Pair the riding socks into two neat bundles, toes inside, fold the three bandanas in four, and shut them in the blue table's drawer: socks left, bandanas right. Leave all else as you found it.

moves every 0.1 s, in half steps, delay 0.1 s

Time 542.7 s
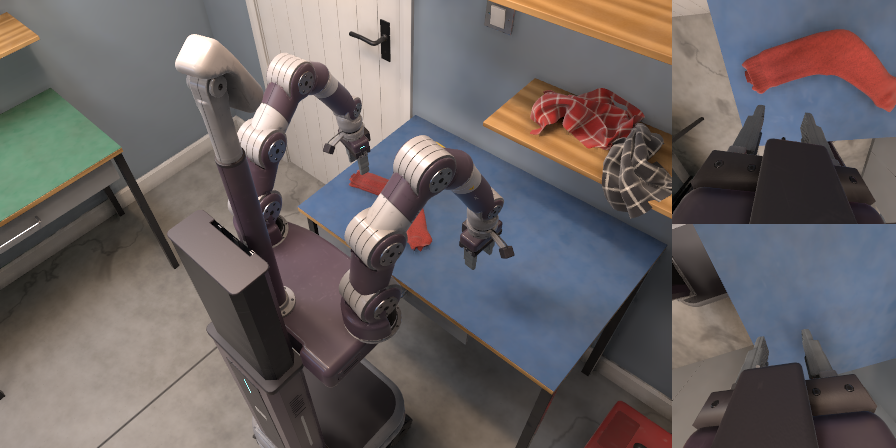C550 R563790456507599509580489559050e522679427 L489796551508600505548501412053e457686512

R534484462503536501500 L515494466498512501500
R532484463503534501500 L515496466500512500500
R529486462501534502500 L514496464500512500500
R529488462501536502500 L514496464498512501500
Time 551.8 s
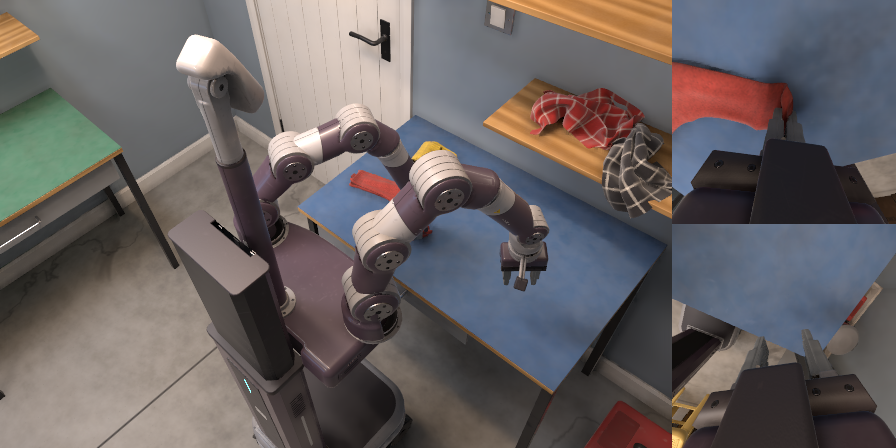C550 R581785436510599510599491490050e527679418 L528823508506599509512509401007e490707492

L493452527494500497500
L492456534494500497500
L492464542494500497500
L492472546494500497500
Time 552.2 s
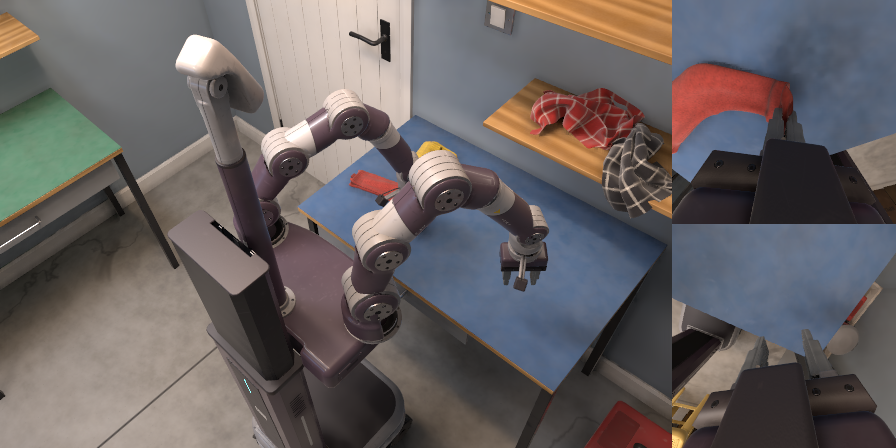C550 R581785436510599510599491490050e527679417 L527814515509600504512503401007e484701498

L491484549495500496500
L489494553495500496500
L489506553494500497500
L491516549494500497500
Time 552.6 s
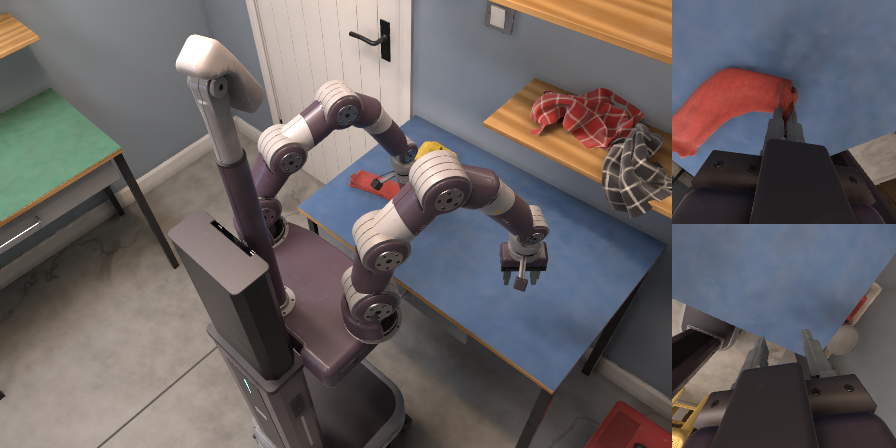C550 R581785436510599510599491490050e527679417 L525813527512599500512498401007e481701505

L490528543495498496500
L491534537495498496500
L493538527495500496500
L494538517496500498500
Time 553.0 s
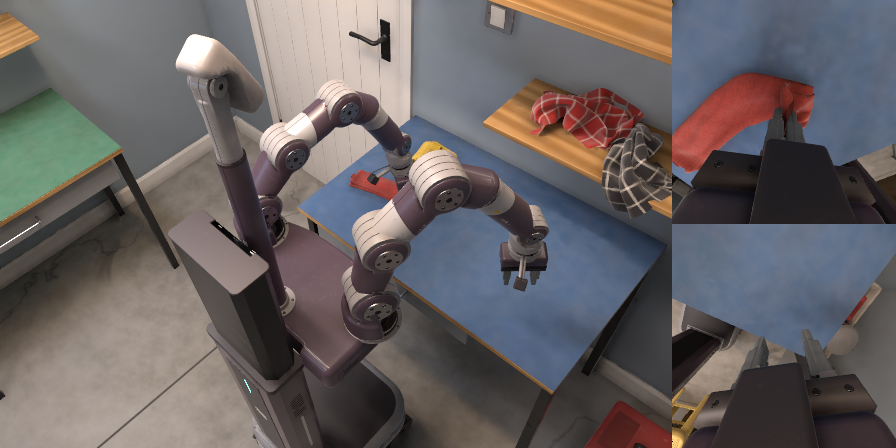C550 R581785436510599510599491490050e527679417 L524820535514599495512493401007e481708513

L496530509497500499500
L498520504499500498500
L497510502499500498500
hold
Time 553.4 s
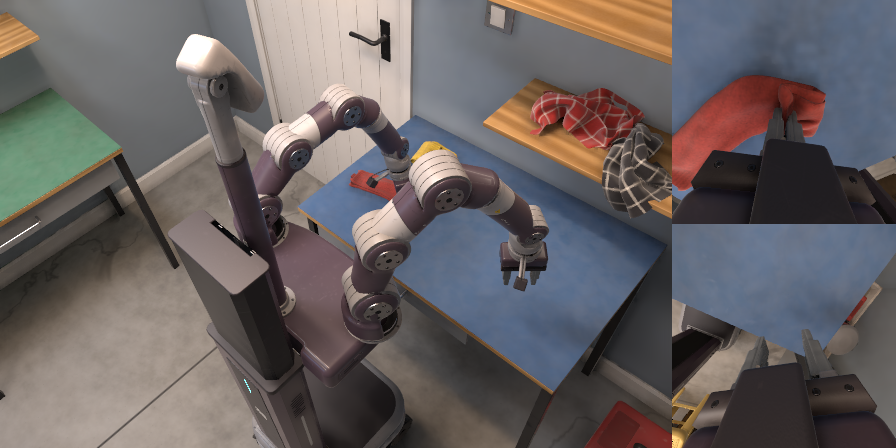C550 R581785436510599510599491490050e527679417 L523825536515599493512491401007e482712516

hold
hold
L499500505500500500508
L497500511500500500523
L496498516
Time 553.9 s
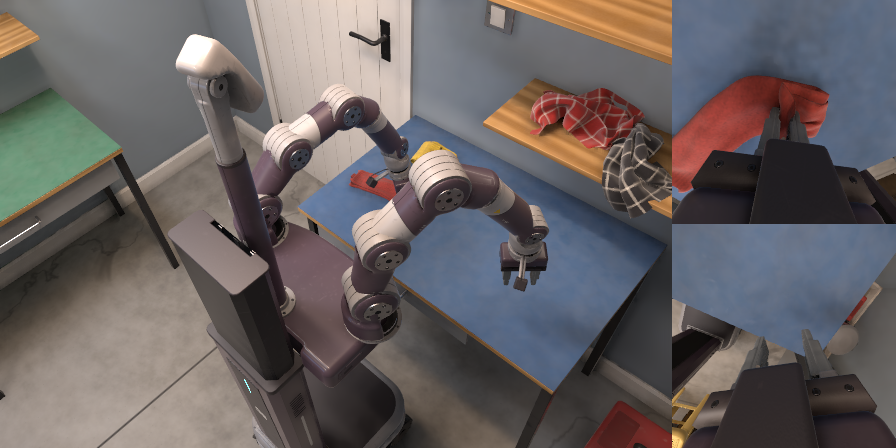C550 R581785436510599510599491490050e527679417 L523826537515599493512491401030e482713517

L496498521
L495498528
L495498531
L495500519
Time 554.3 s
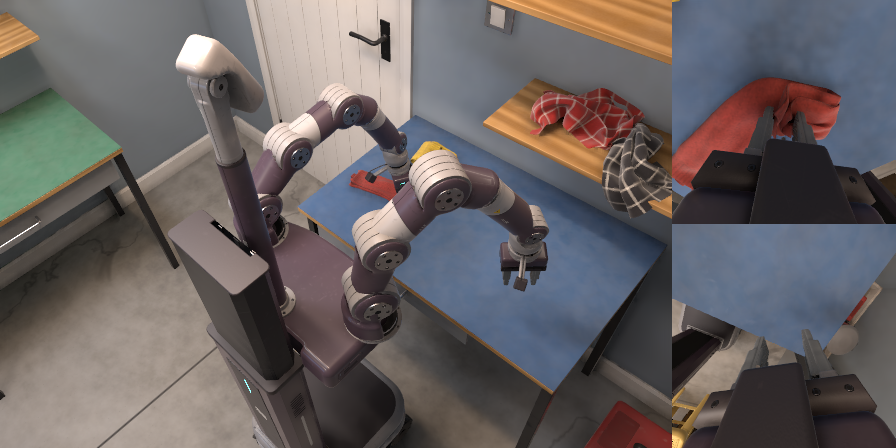C550 R581785436510599510599491490050e527679417 L522825543515599493512491401030e481714520

hold
hold
hold
L500498500
hold
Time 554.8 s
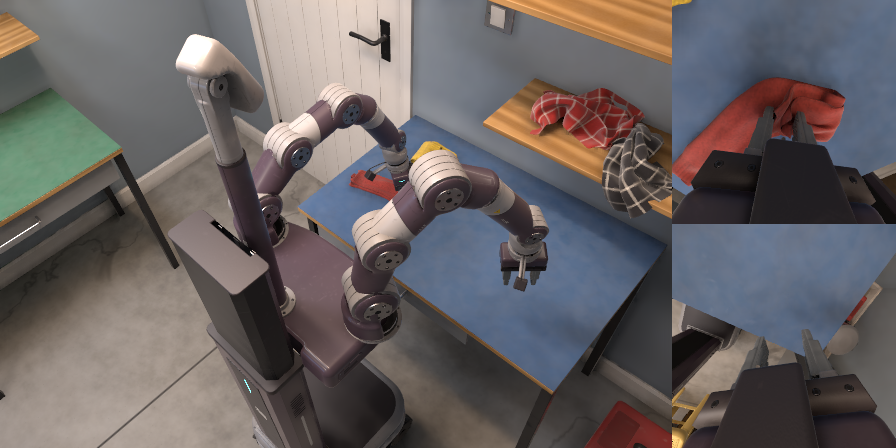C550 R581785436510599510599491490050e527679417 L522826544515599493512491401030e481714520

L498486501500500500505
L497464499
L499452494503500501507
L502456487508498502500
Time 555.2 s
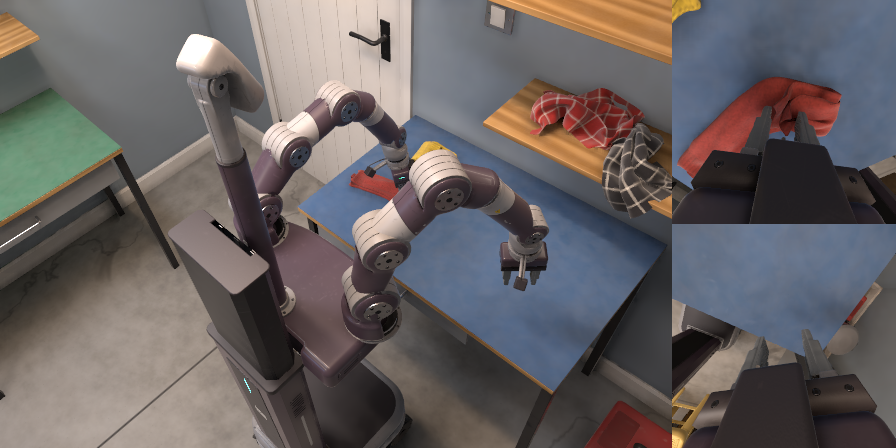C550 R581785436510599510599491490050e527679417 L522819544515599494512492401042e479710518

L507470468512496505505
L515482438514496508500
L520494426517496509500
L517502433518498508500
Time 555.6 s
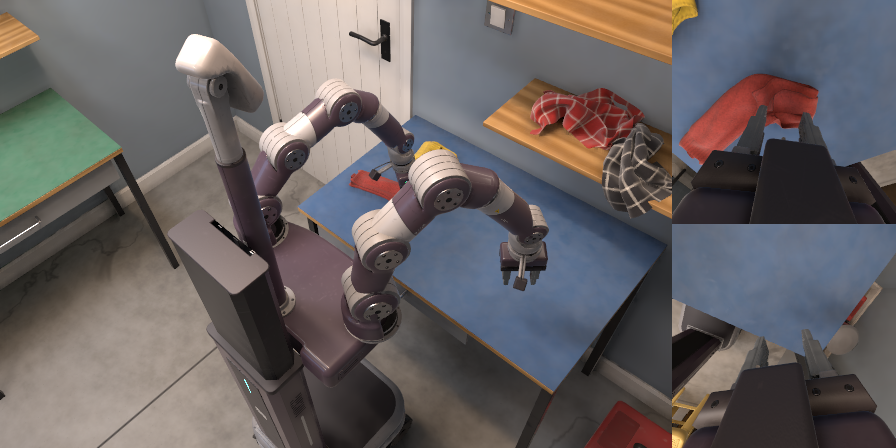C550 R581785436510599510599491490050e527679417 L526815533510599505515504401047e483704507

L509510451516498504500
L503516468513498502500
L500516484507500500506
L499508494503500501500
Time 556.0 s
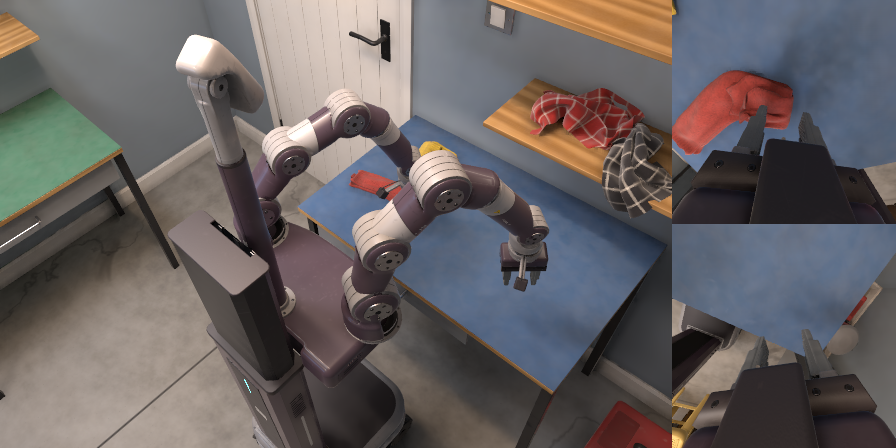C550 R581785436510599510599491490050e527679417 L528818525507599515516514402053e486705500

L497500499500500500497
L497498499
hold
hold
hold
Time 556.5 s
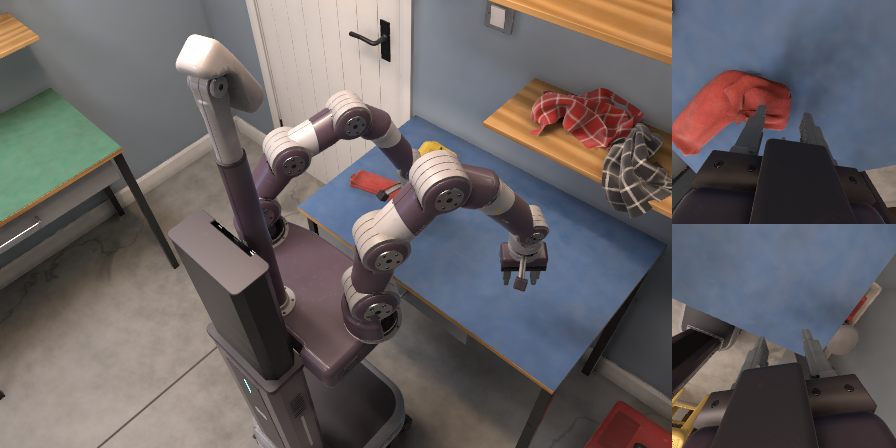C550 R581785436510599510599491490050e527679417 L528819525507599515516514402050e486705500

L496508505501496502500
L494518506501494502500
L495520507503492501500
L493520508503492501500
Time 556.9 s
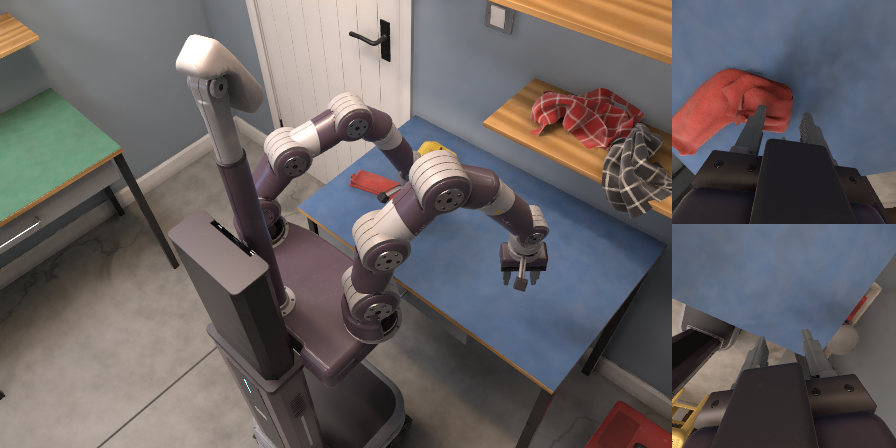C550 R581785436510599510599491490050e527679417 L527822526505598517519515403050e488708500

L494520506502492499500
L494518506502494499500
L495512503
L497504502500498500500
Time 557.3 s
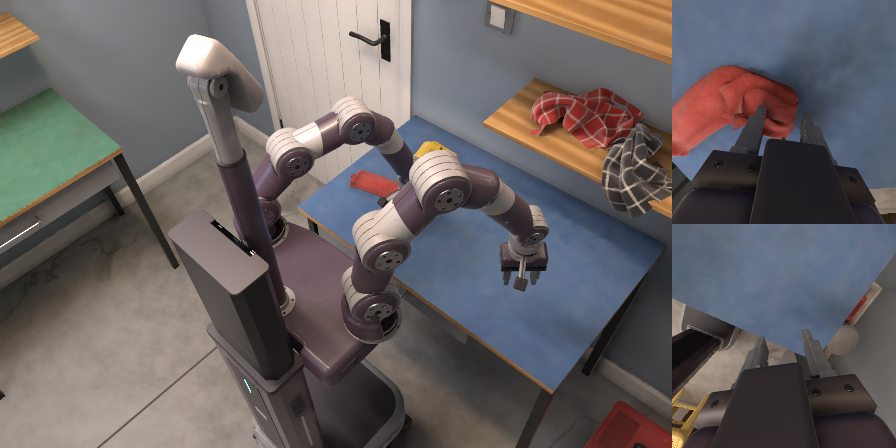C550 R581785436510599510599491490050e527679417 L526826527504598518523516404050e489711501

hold
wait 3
L497500499
L498502501
L498504501
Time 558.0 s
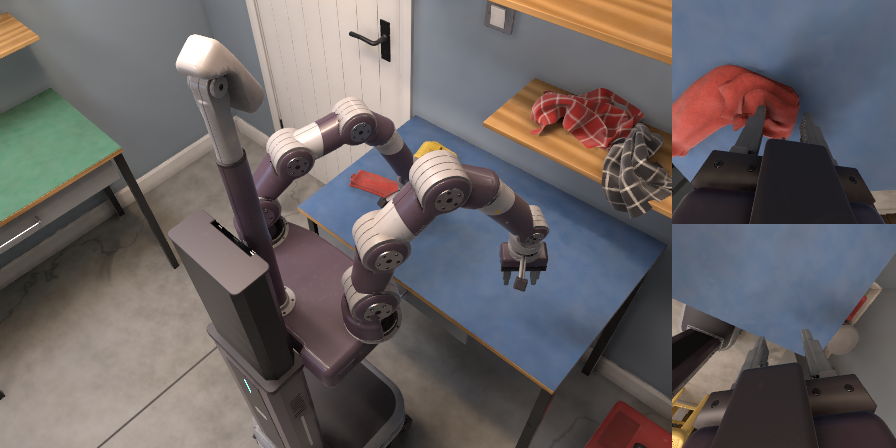C550 R581785436510599510599491490050e527679417 L526826527504598518524516404050e489712501

L498504501
hold
L498502501
hold
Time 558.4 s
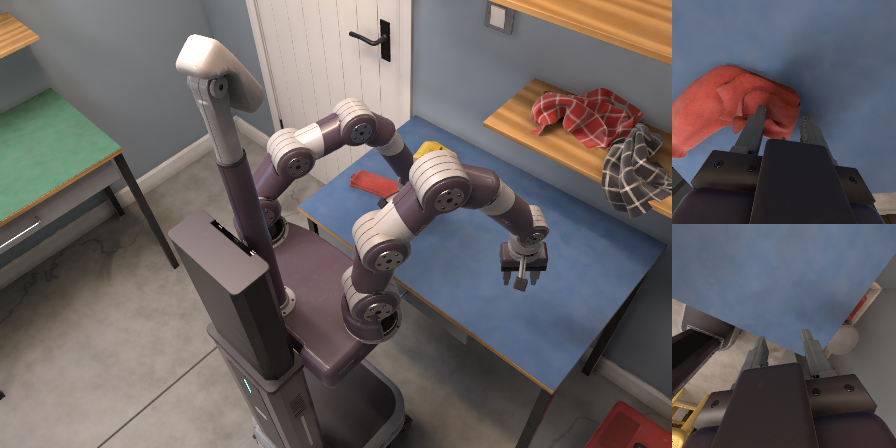C550 R581785436510599510599491490050e527679417 L526827527504598518524516404050e489712502

L497502499
L498502501500500500491
L498502504
L495502507500500500492
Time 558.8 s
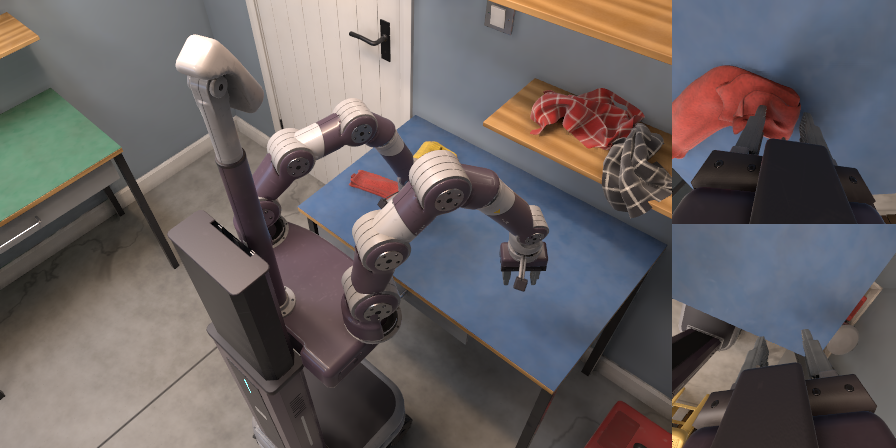C550 R581785436510599510599491490050e527679417 L526827528504598518524516404042e490713502

L495502507
L495504507500500500490
L494502510
L494504510500500500490
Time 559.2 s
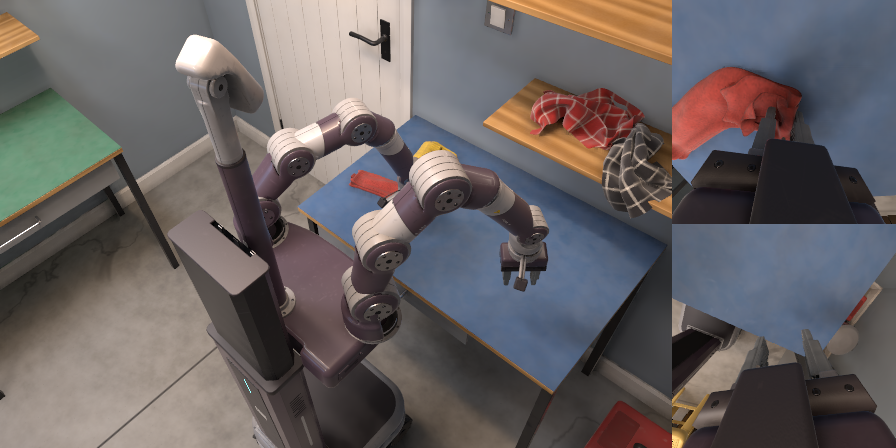C550 R581785436510599510599491490050e527679417 L526827529504598518524517404024e489713503

L494504510500500500490
L493504508500500500493
L493504508
L493504508
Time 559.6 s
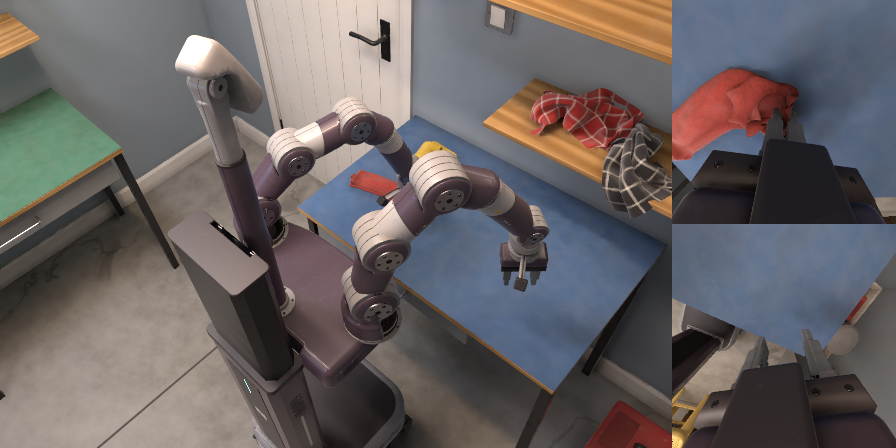C550 R581785436510599510599491490050e527679417 L526827531504598519524517404009e489713504

L493504511
L493504511
hold
L495502503
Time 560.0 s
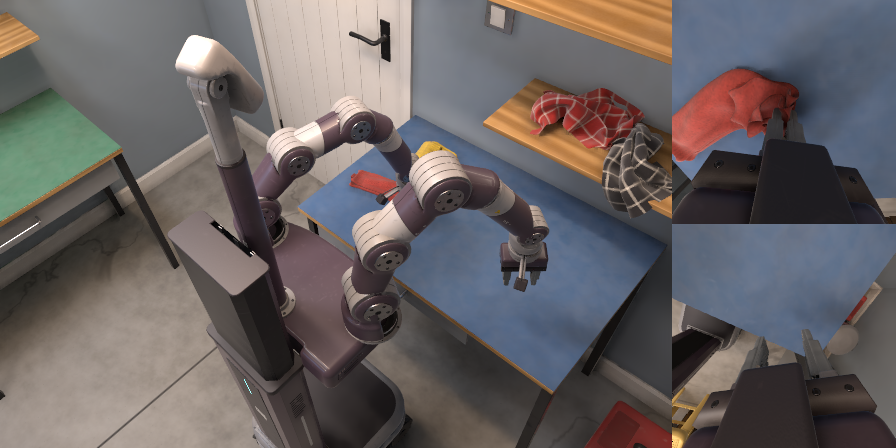C550 R581785436510599510599491490050e527679417 L525827533504598519524517404009e489713505

L495502503
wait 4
L495500503
L495496503497498499500
L495492503497496499500
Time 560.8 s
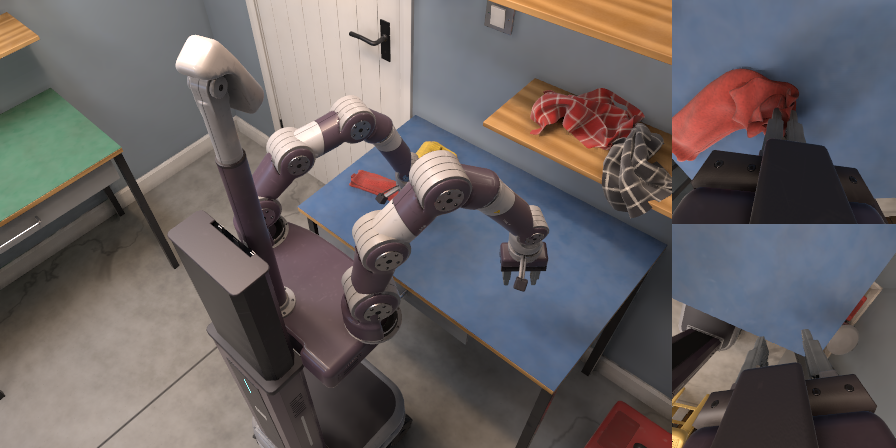C550 R581785436510599510599491490050e527679417 L525827533504598518524517404009e488712505

L495490503500494500500
L496488500
L496488500499496498500
L497488502499496498500
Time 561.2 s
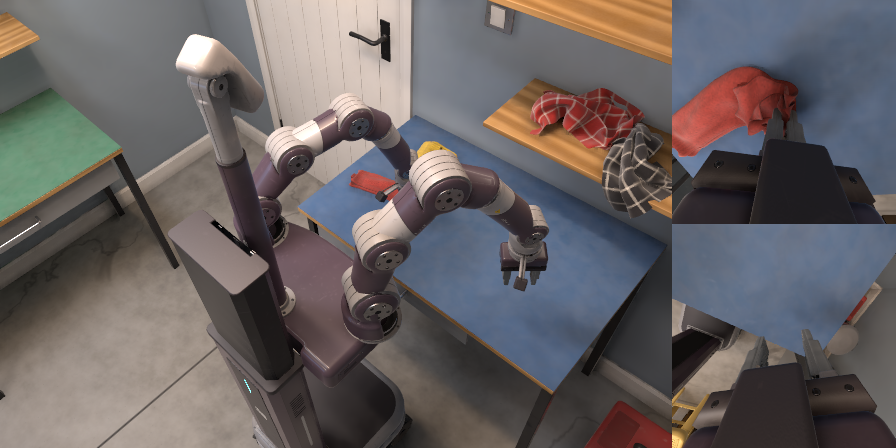C550 R581785436510599510599491490050e527679417 L525825533504598518527516405008e487711505

L498488504499496498500
L496488505499494498500
L495488503
L497488502500496500500
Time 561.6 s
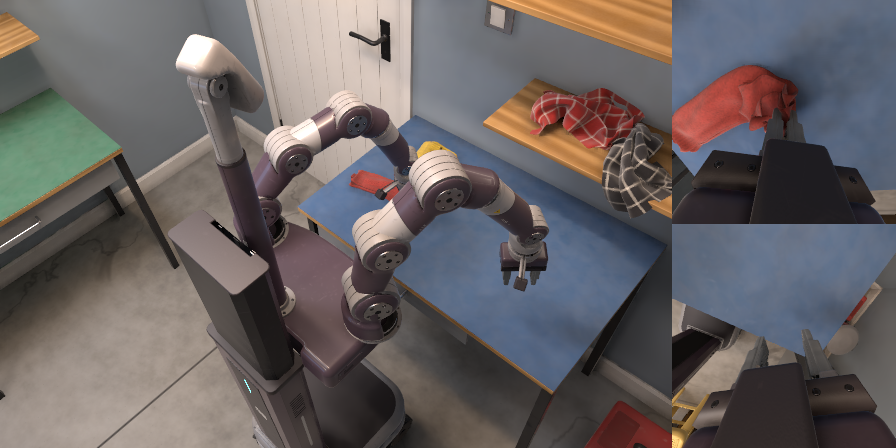C550 R581785436510599510599491490050e527679417 L524823534505598517531515406008e486709505

L497486502499494498500
L496486505
L496488505497496499500
L495490503498496501500
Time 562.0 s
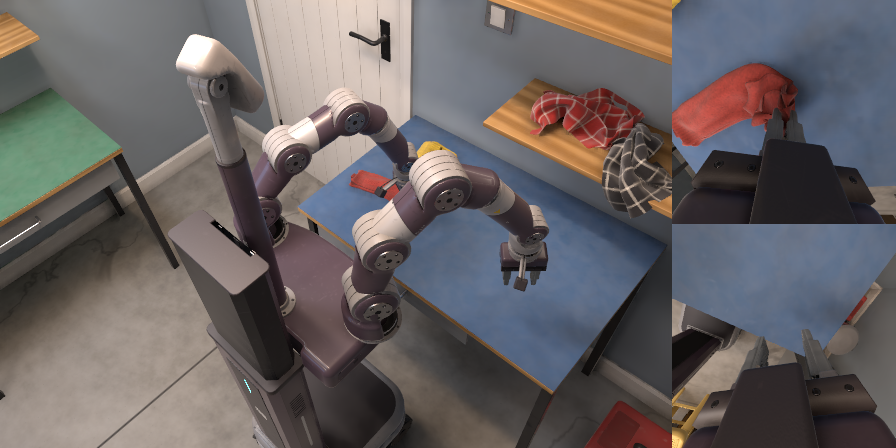C550 R581785436510599510599491490050e527679417 L524820535505598517534514407008e485707506

L495490503500496500500
L496490505499494498500
L494488506499494498500
L494488506499496498500
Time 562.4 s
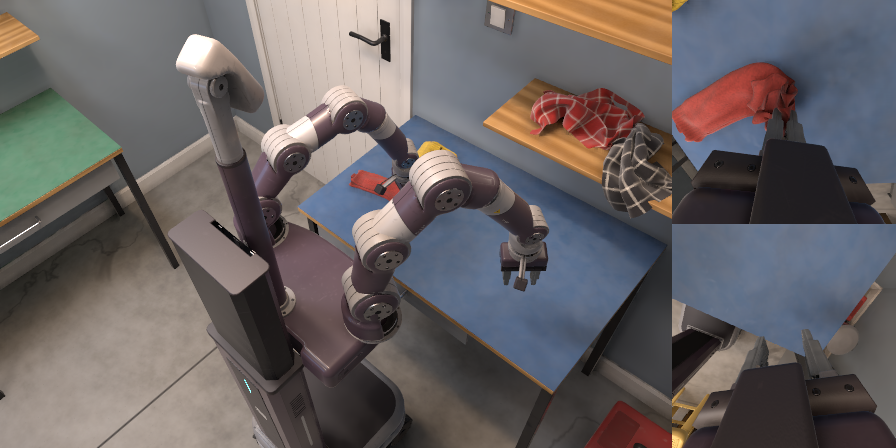C550 R581785436510599510599491490050e527679417 L523818535505599516537513408008e484706506

L494488506499496498500
L494490506499496498500
L495490503500496500500
L495490503500494500500
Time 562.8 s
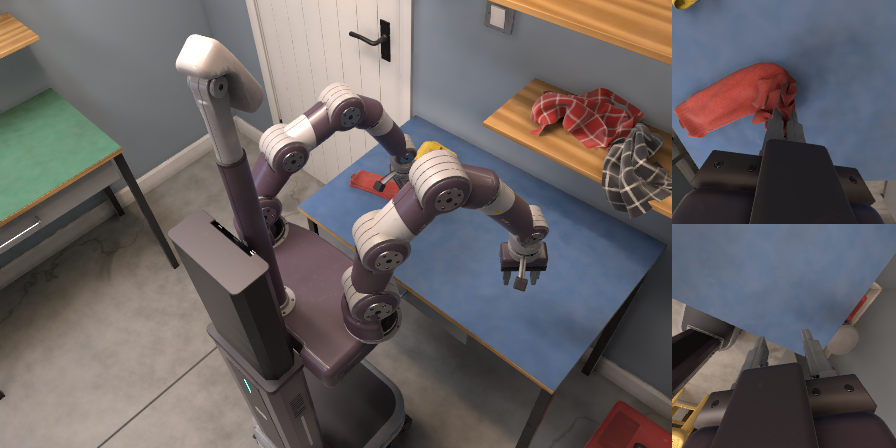C550 R581785436510599510599491490050e527679417 L522816537505599515540512409008e482704506

L494490506499494498500
L493490508499496498500
L492490507499496498500
L492492507499494498500
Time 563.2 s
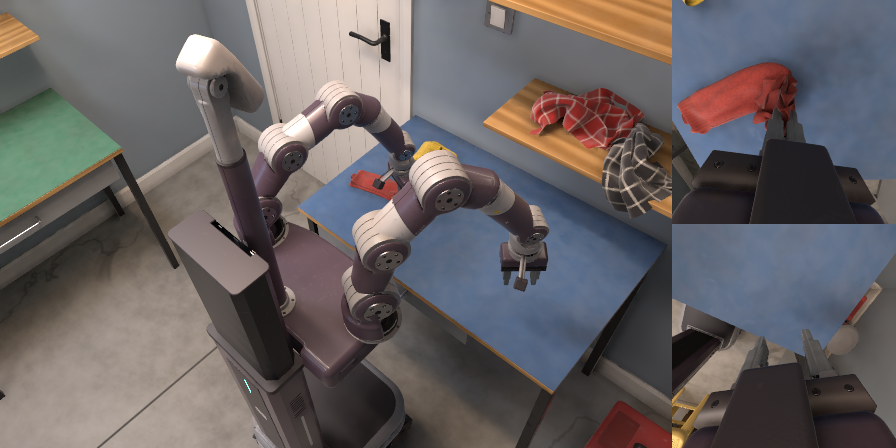C550 R581785436510599510599491490050e527679417 L521814538506599515544511411008e481703507

L492492507
L495490507500496500500
L495490507499494498500
L494492506499494498500
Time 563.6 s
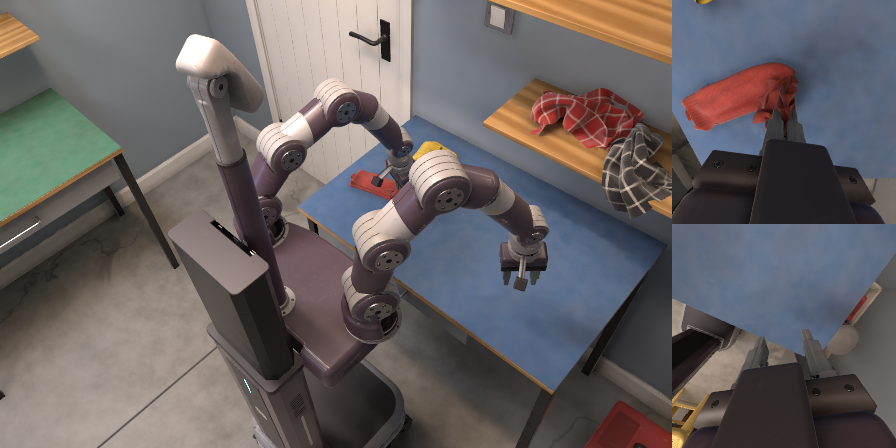C550 R581785436510599510599491490050e527679417 L520812540506599515547510412008e480702508

L492492507499494498500
L492492509499494498500
L492494509
L493496508497496499500
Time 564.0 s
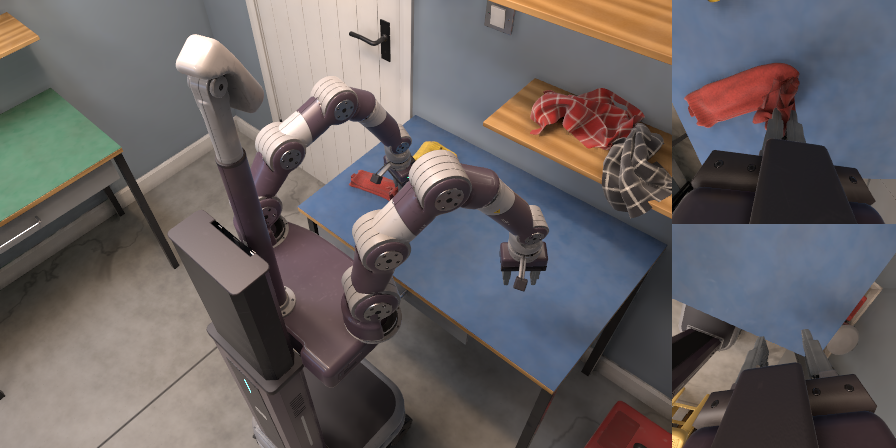C550 R581785436510599510599491490050e527679417 L519811541506599514551509414008e478701509

L493496508497494499500
L493494508499494498500
L491494508499494498500
L491494508499494498500
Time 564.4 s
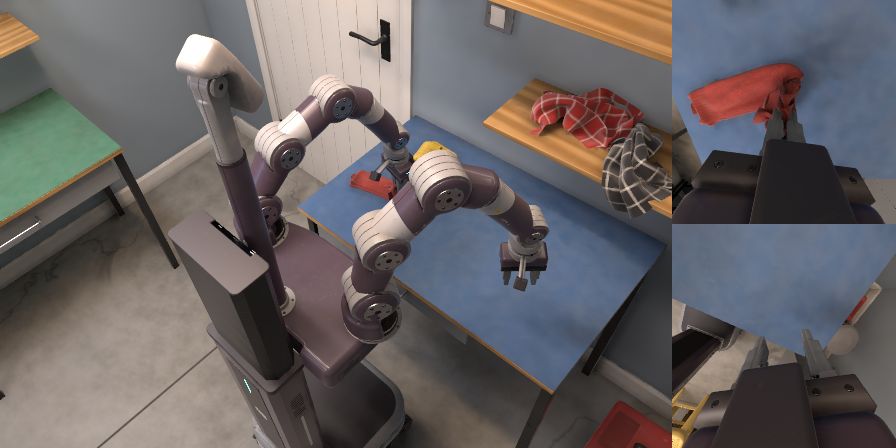C550 R581785436510599510599491490050e527679417 L518810543507599513554507416008e477700510

L492496509500494500500
L493498508500494500500
L493500508499494498500
L492500509499494498500
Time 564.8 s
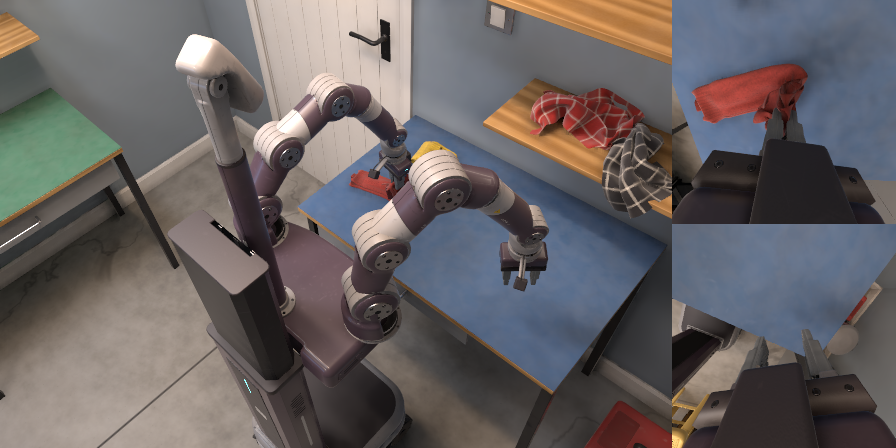C550 R581785436510599510599491490050e527679417 L517810545506599513558507419008e476700511

L491500508499494498500
L491500508499494498500
L492500509499494498500
L492500509499494498500
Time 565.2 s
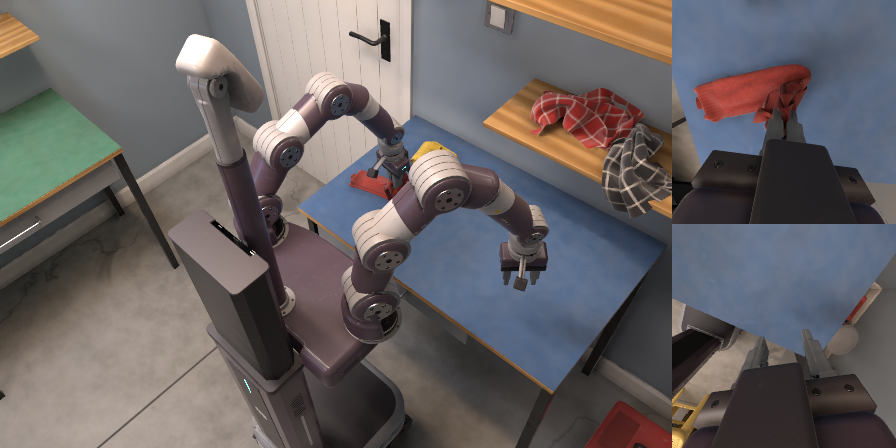C550 R581785436510599510599491490050e527679417 L515810547507599512561505421008e475701513

L493500508499494498500
L493500508499494498500
L493502508499494498500
L492504507499494498500
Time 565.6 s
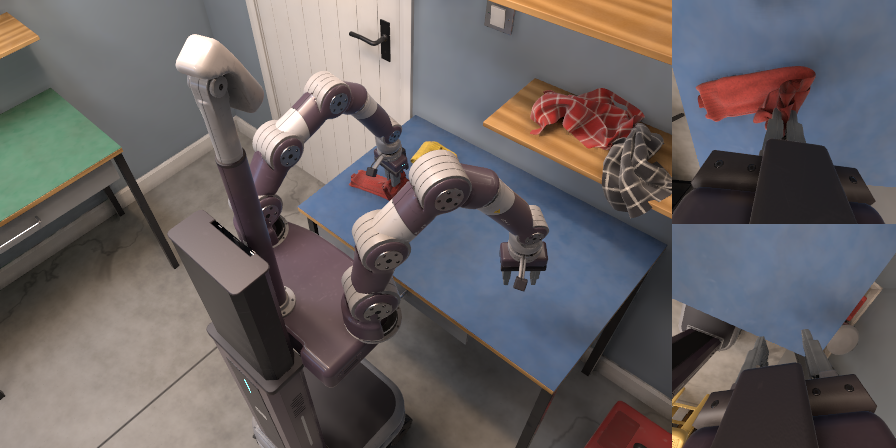C550 R581785436510599510599491490050e527679417 L514811549508599512565504424008e475701514

L492506507
L492506507500496500500
L492506507499494498500
L492504507499494498500
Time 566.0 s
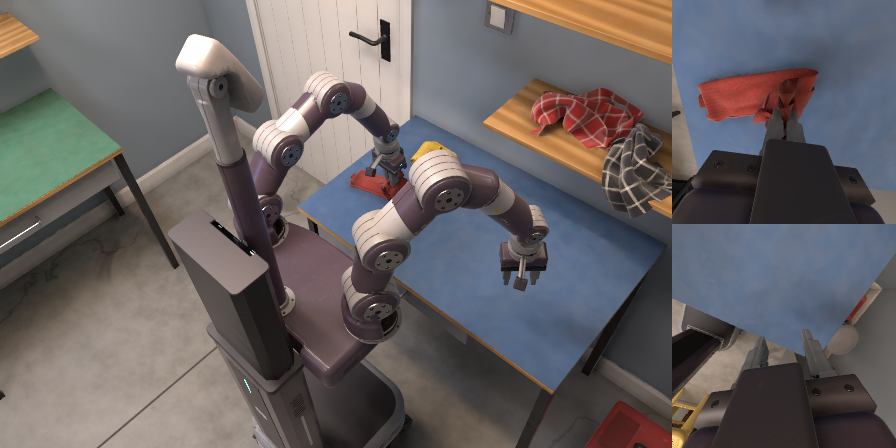C550 R581785436510599510599491490050e527679417 L513812551508599511568503426008e475702516

L492504507499494498500
L494506506499494498500
L494506506499494498500
L494506506499494498500
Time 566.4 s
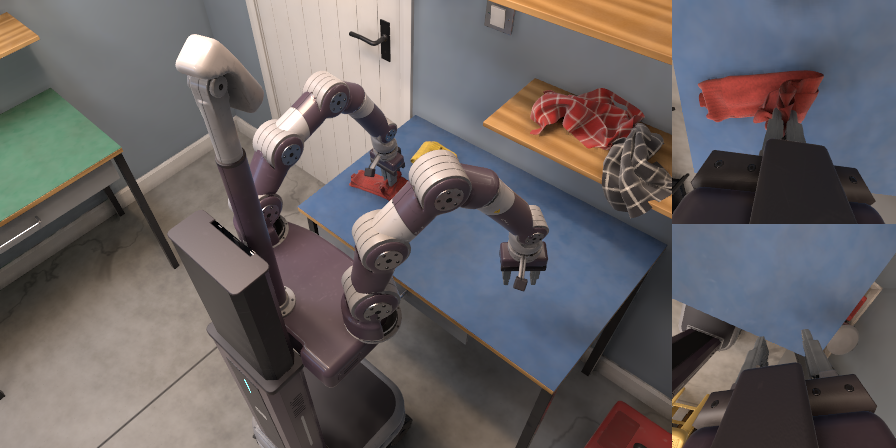C550 R581785436510599510599491490050e527679417 L512814552508599511571501429008e474703517

L494508506
L496508505500496500500
L495508503499494498500
L495508503499494498500
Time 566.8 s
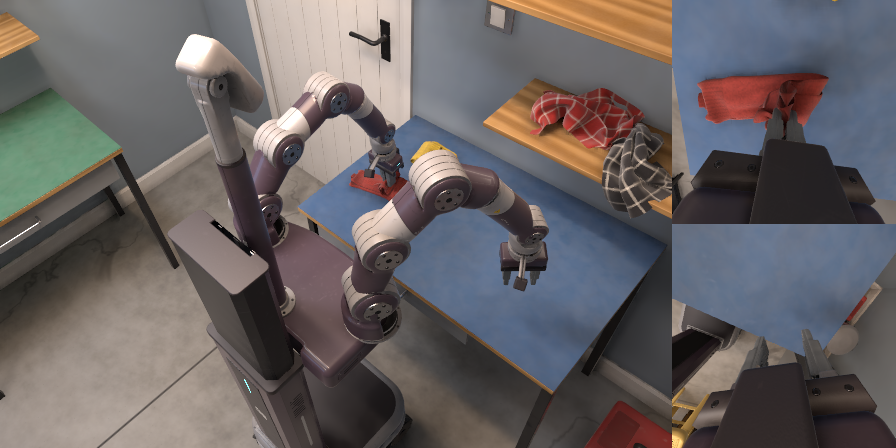C550 R581785436510599510599491490050e527679417 L511816554509599510573501432008e474705518

L495508503499494498500
L496508505
L496508505499496498500
L496508505499494498500
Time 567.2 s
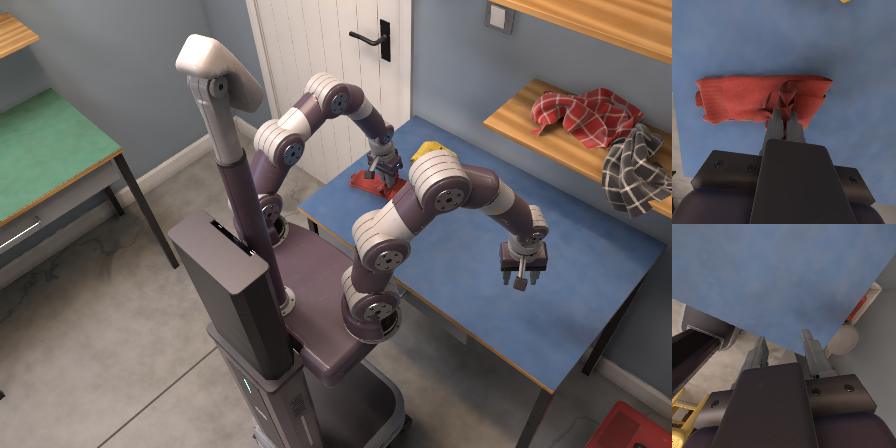C550 R581785436510599510599491490050e527679417 L510818555509599510576499435008e474706520

L495508503499494498500
L497510502500494500500
L497510502500496500500
L496510500499496498500
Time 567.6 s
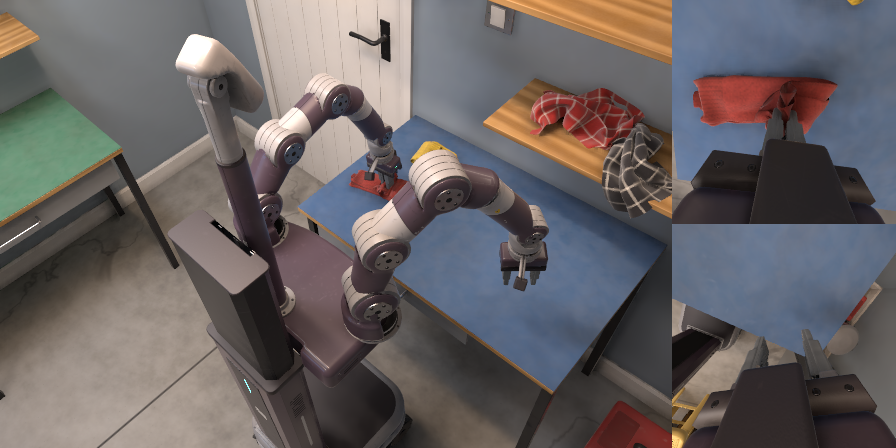C550 R581785436510599510599491490050e527679417 L510821555509599510578499438008e475708521

L495508503499494498500
L497508502
L498510501499496498500
L498510501499494498500
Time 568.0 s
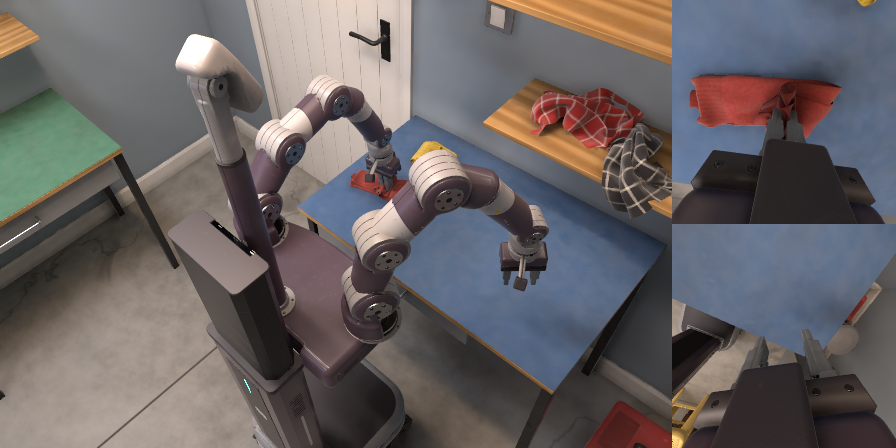C550 R581785436510599510599491490050e527679417 L509823556510599509580498440008e475710522

L497508502
L497504499
hold
hold
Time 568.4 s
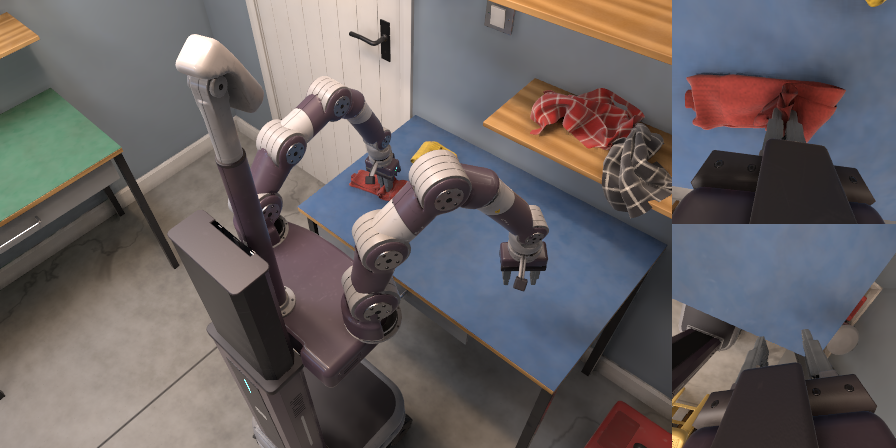C550 R581785436510599510599491490050e527679417 L509824556510599509581497442008e475710522

hold
L498500501
hold
L496500500500498500505
L492498502
L490496506499500498513
L487496510
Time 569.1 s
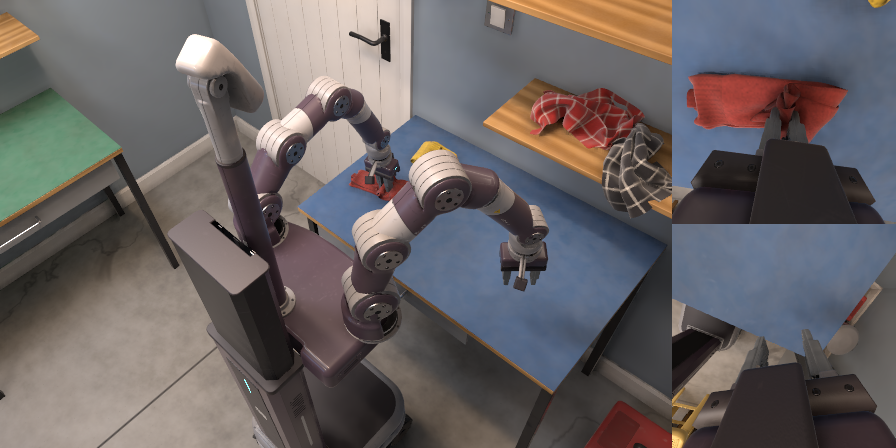C550 R581785436510599510599491490050e527679417 L508824557511599509582496443026e474710523

L484498512500500500508
L481498511
L477498513
L473498518500500500497
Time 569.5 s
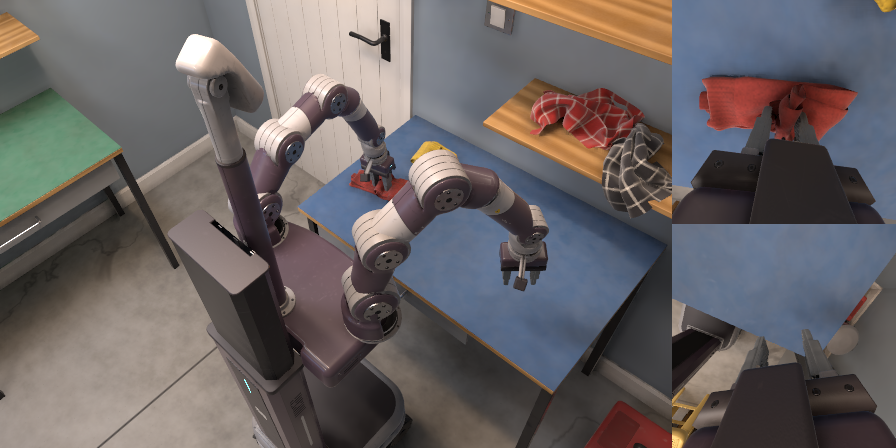C550 R581785436510599510599491490050e527679417 L504824559511599509582496443034e472710525

L477500513
L488500507
hold
L499498498
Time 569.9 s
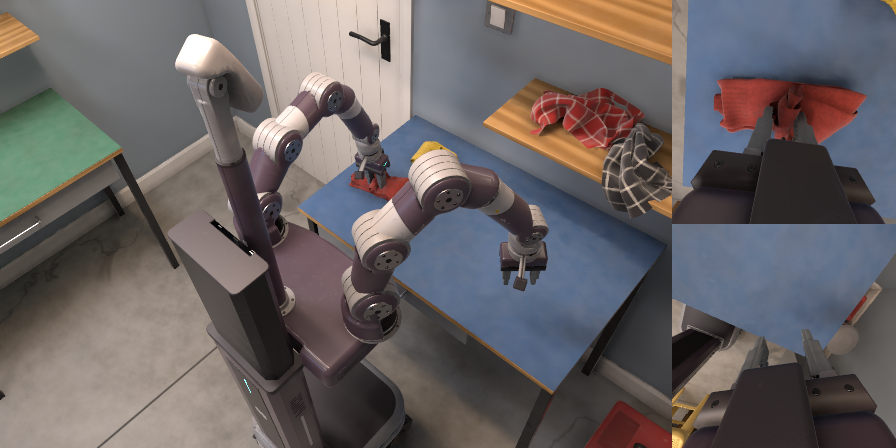C550 R581785436510599510599491490050e527679417 L501824562511599509582496442032e470710526

hold
L499498498500500500505
hold
hold
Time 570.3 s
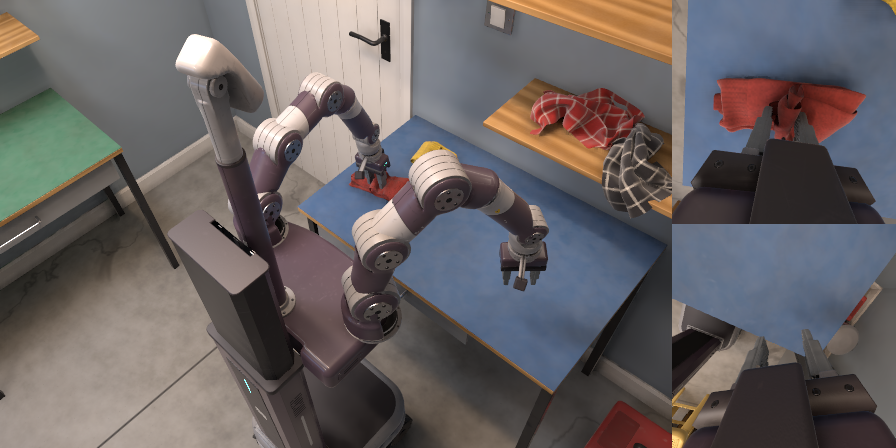C550 R581785436510599510599491490050e527679417 L502824561511599509582496442037e470710526

L497500499500500500496
hold
hold
hold
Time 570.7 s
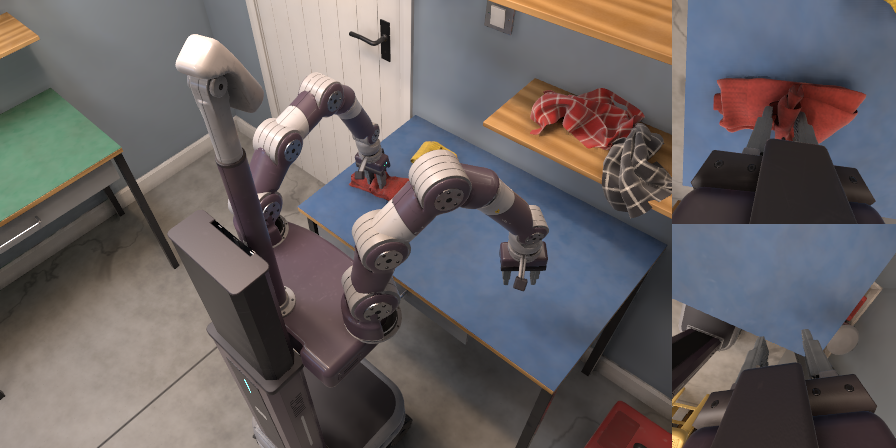C550 R581785436510599510599491490050e527679417 L501824561511599509582496442033e470710526

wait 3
L498498501502500499504
L498492501
L497472499500500500500
L496456500500500500505
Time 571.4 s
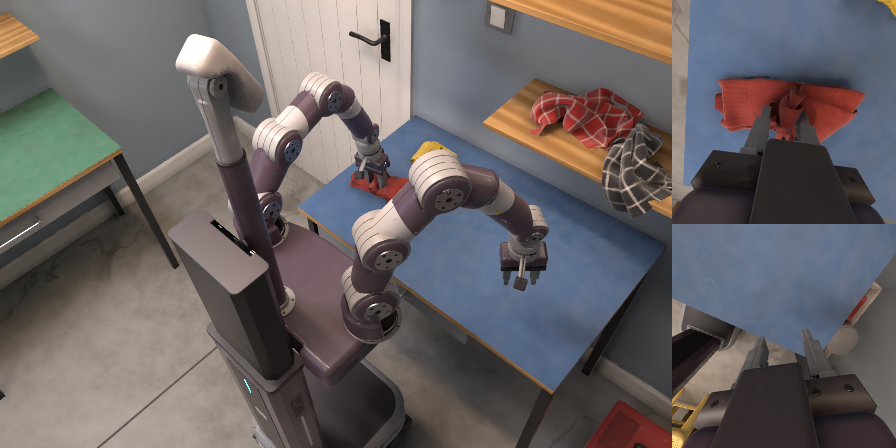C550 R581785436510599510599491490050e527679417 L501822561511599509582496442037e470708525

L490458506499500498500
L483470514496500498504
L469488522494500497500
L455500530493500495503
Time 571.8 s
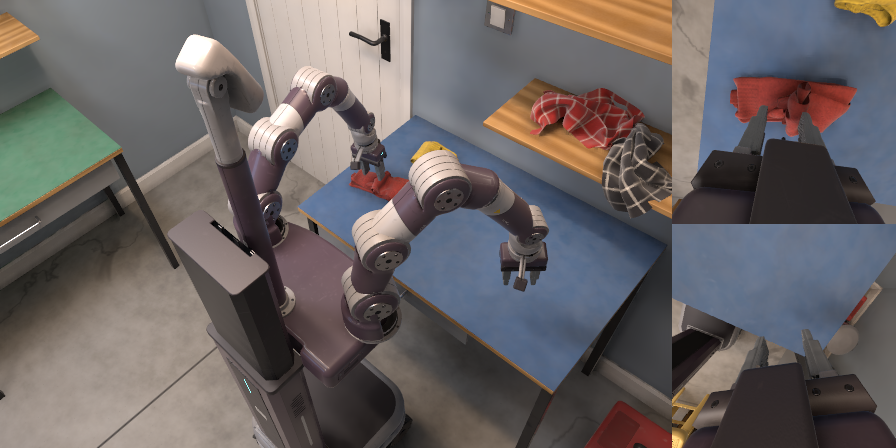C550 R581785436510599510599491490050e527679417 L498816564513599507582494443046e465704526

L443506533493500495500
L443508533495500496500
L453508527
R499498498 L467508519499500498500
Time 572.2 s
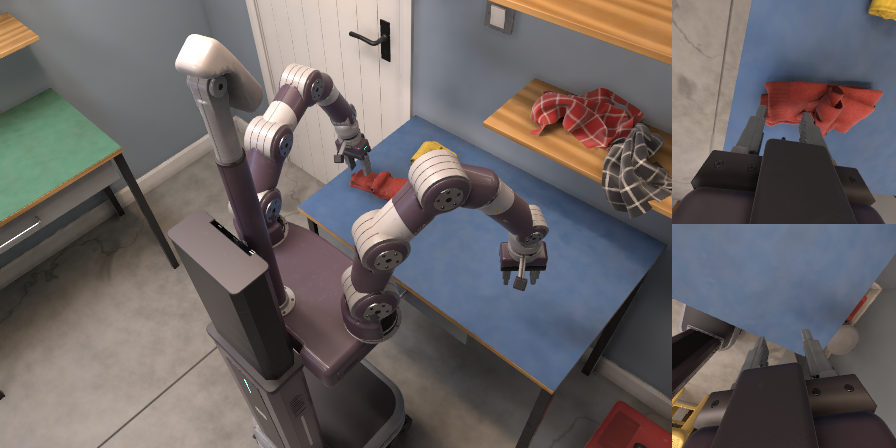C550 R581785436510599510599491490050e527679417 L486817571516599503581489443049e458706532

L482504508
L494500501500500500504
hold
hold
